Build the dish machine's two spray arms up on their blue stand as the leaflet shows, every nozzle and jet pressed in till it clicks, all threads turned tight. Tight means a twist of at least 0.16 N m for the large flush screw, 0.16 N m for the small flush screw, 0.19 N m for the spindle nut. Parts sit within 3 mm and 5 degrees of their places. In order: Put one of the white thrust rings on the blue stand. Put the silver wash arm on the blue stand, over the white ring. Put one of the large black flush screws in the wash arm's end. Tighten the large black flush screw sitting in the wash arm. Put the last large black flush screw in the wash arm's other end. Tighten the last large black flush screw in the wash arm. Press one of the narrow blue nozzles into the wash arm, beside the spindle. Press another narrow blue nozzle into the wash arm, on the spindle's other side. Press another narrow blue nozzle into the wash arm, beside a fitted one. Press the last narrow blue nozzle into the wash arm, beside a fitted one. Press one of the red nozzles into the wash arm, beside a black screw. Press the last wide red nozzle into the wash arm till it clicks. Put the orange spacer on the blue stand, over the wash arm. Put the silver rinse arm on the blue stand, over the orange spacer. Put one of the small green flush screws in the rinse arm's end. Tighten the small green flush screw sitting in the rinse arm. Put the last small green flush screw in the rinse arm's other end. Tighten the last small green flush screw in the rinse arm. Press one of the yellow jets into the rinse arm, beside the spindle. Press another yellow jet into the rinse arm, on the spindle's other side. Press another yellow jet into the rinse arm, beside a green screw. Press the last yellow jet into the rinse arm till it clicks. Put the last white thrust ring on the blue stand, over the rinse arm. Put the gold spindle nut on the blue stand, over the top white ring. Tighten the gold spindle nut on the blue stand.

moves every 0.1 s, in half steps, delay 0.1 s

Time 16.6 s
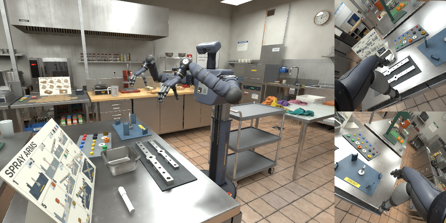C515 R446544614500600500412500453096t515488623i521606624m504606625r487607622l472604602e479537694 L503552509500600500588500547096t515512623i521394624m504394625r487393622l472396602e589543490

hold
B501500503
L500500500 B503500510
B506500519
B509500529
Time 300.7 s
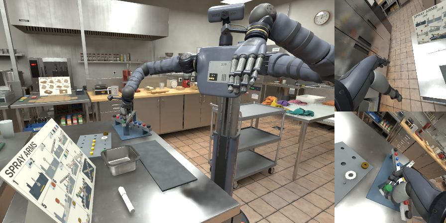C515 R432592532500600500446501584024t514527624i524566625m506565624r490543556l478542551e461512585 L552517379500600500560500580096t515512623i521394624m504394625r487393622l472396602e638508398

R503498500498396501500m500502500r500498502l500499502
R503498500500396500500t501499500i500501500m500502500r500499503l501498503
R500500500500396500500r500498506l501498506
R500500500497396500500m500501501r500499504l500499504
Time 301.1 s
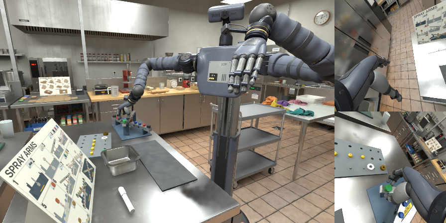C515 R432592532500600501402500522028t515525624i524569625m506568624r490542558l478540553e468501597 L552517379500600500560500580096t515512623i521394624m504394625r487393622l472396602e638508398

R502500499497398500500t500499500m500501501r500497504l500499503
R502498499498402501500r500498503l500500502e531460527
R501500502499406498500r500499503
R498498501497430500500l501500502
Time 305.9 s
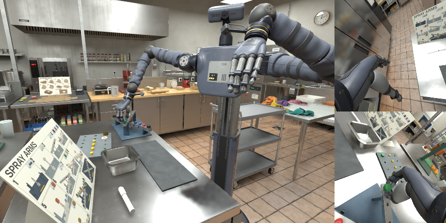C515 R432592533501600500439501421017t514529624i523563625m506560624r490541557l478542551e473486600 L552517379500600500560500580096t515512623i521394624m504394625r487393622l472396602e638508398

R500500493498526501500r500502499e508518511
R500500493500526500500
R498500494500526500500t505509498i500497499m500501500
R498500494500542500500t505508498
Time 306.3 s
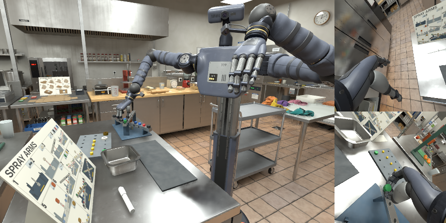C515 R432592533501600500426501433017t513529624i523562625m506560624r490543556l478542551e474489603 L552517379500600500560500580096t515512623i521394624m504394625r487393622l472396602e638508398

R498500494500574500500t505507498i500498499r500500501l501500501
R500500493501596502500l501499501
R498500494501602502500t505509498i499497499m500499500
R498500494501604502500t505512497i499495498m500498499
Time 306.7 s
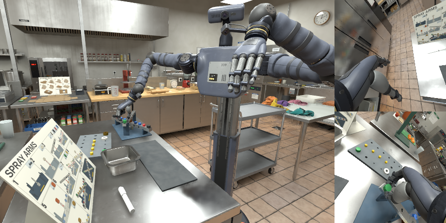C515 R432592533501600500400501494018t515529624i524563625m506562625r490543557l479541552e470498600 L552517380500600500560500580096t515512623i521394624m504394625r487393622l472396602e638508398

R498500494501604502500t504514496i499494498m500495498r500500499
R498500497500604500500t504514496l500501499
R498500497500604500500t504514496i499493498
R498500497501604502500t504515496m500494498
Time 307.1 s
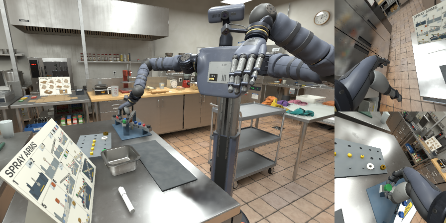C515 R432592533501600499425501566017t515530624i524563625m506562625r490543556l478542551e463510588 L552517379500600500560500580096t515512623i521394624m504394625r487393622l472396602e638508398

R498500497503604500500e472538439
R498500497502580499500
R496500498500538500500
Rt504513497
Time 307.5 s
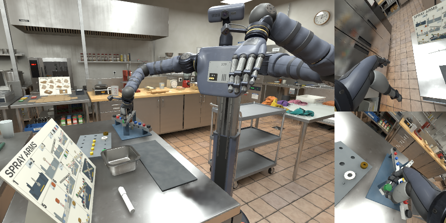C515 R432592533501600500470500595017t515531624i524563625m506562625r490543556l478542551e459515579 L552517379500600500560500580096t515512623i521394624m504394625r487393622l472396602e638508398

R497500500500502500500
Rt503512497i499493498m500495498
R496500498t503511497
Rt501506498i500497499m500498499
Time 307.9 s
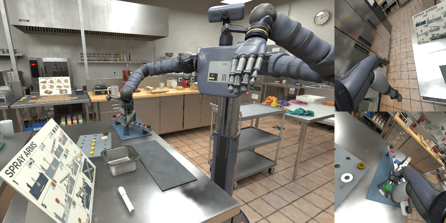C515 R432592533501600500471500596017t516530624i524563625m506562625r490543556l478542551e459516579 L552517379500600500560500580096t515512623i521394624m504394625r487393622l472396602e638508398

R497500500498498501500t501500500i500499500m500499500
R497500500498496501500t500498500i500501500m500501500
R497500500500492500500t500497500i500503500m500503500
R496500498500468500500t500496500i500504500m500504500
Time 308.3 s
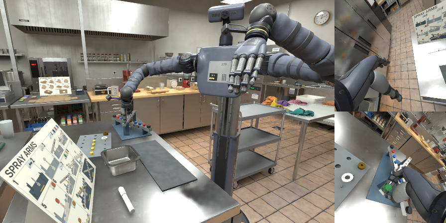C515 R432592533501600500469500595020t515528624i524565625m506563625r490543556l478542551e459515580 L552517379500600500560500580096t515512623i521394624m504394625r487393622l472396602e638508398

R497500500500430500500i500504500m500504500
R500500500500404500500i500502500
R503500500498396501500m500503500r500500501l500500501
R503500500498396501500t500499500r500500503l500498504
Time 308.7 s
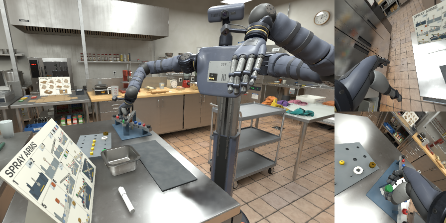C515 R431592532501600500418501557028t515525624i524568625m506568625r490543556l478542551e463508589 L552517379500600500560500580096t515512623i521394624m504394625r487393622l472396602e638508398

R501500502498396501500r500499503l500499503
R500500500498396501500i500501500r500498507l500499504
R500500500500396500500r500499504e540446547
R502498499500396500500r500500504l501498504
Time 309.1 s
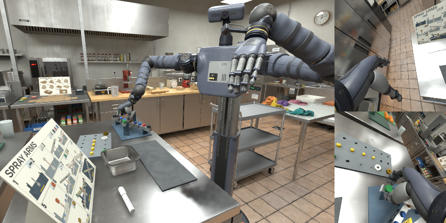C515 R432592532500600501402501482030t515525624i524569625m506569625r490541562l478541555e471497600 L552517379500600500560500580096t515512623i521394624m504394625r487393622l472396602e638508398

R501498502497400500500r500500502l501498503
R502500503497416500500r500499503l501499503
R498498501497446500500r500500502
R497500500498468501500r500500502
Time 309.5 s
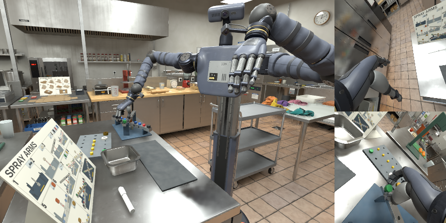C515 R432592532500600500427500431030t515524624i524569625m506569625r490540565l479539559e474490602 L552517379500600500560500580096t515512623i521394624m504394625r487393622l472396602e638508398

R497500500500476500500r500500501l500500501
R498498501500478500500
R501498502499480498500
R500500503500480500500
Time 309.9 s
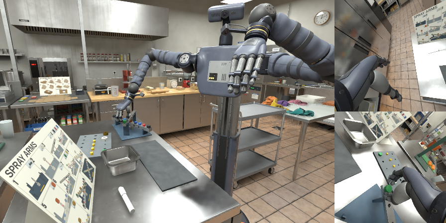C515 R432592532500600500441500419030t515524624i524569625m506569625r490540566l479539560e472485599 L552517379500600500560500580096t515512623i521394624m504394625r487393622l472396602e638508398

R498500501500478500500
R497498500498478501500
R500502497500476500500
R502502499500464500500e473474443
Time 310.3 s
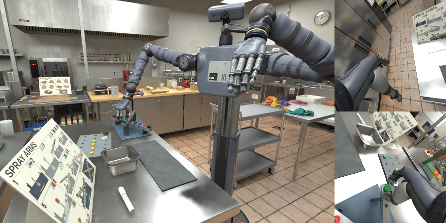C515 R431592532500600500456500410030t515524624i524569625m506569625r490540566l479539560e467478589 L552517379500600500560500580096t515512623i521394624m504394625r487393622l472396602e638508398

R503500500500448500500e473484443
R503500500499440498500
R503500500500430497500
R501502502502412499500
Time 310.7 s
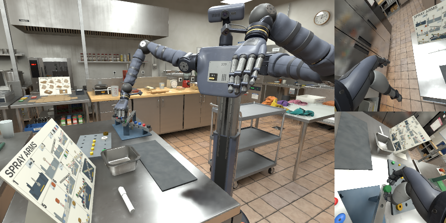C515 R432592532500600500502500400030t515524624i524569625m506569625r490540566l479539560e461476576 L552517379500600500560500580096t515512623i521394624m504394625r487393622l472396602e638508398

R500500500500400500500
R501500502500398500500e470528436
R501500502499420498500
R503500500499462498500
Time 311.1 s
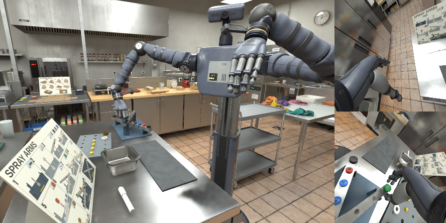C515 R432592532500600500567500425030t515524624i524569625m506569625r490540566l479539560e456481564 L552517379500600500560500580096t515512623i521394624m504394625r487393622l472396602e638508398

hold
hold
hold
hold
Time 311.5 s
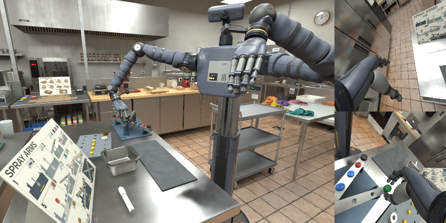C515 R432592532500600499569500428030t515524624i524569625m506569625r490540566l479539560e456481563 L552517379500600500560500580096t515512623i521394624m504394625r487393622l472396602e638508398

Rt500504500i500496500m500496500
R499500498502502499500t500505500m500495500
R500500500500504500500i500495500m500495500
R503500500500506500500t499500500i500498500m500498500
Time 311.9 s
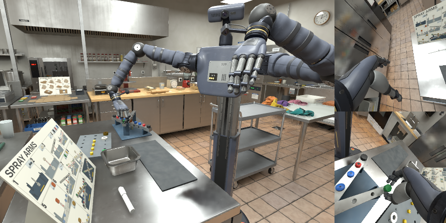C515 R432592532501600500569500427024t515527624i524566625m506566625r490540566l479539560e456481563 L552517379500600500560500580096t515512623i521394624m504394625r487393622l472396602e638508398

R503500500500508500500t500508498i499496499m500496498r500500499l500500499
R500498500500516500500t502518495i499492498m500492497r500500497l500500497
R499500498500550500500t503527491i498488496m500488495l501500497
R499500498500584500500t503524491m500491496r500500497
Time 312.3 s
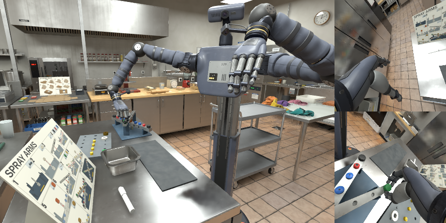C515 R432592532500600500559500419017t514530624i524564625m506561624r490540565l479539558e457480567 L552517379500600500560500580096t515512623i521394624m504394625r487393622l472396602e638508398

R502498499498600501500t503523492i498488496m499492497r500500497l501501497
R502498499500600500500t503520493i498490497m499494498
R502498496500578500500t503518494r500500497
R501498494500554500500t503516495i499492498m500496498r500500497l500500498e520496535
